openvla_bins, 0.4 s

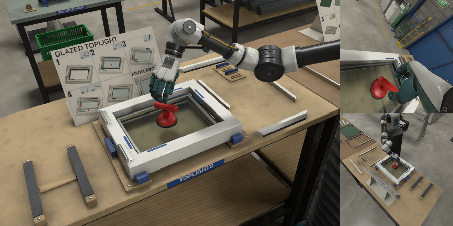R -9 -59 1132, -10 79 60, -37 53 -76, 45, tips 15 16 124, 21 77 125, 4 77 125, -12 78 122, -28 80 109. Base. Camera 1697, -6 -79 -61

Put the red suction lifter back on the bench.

128 129 127 128 126 126 122 128 128 128 128 128 128 128 128 128 128 128 128 128 128 128 128 128 128
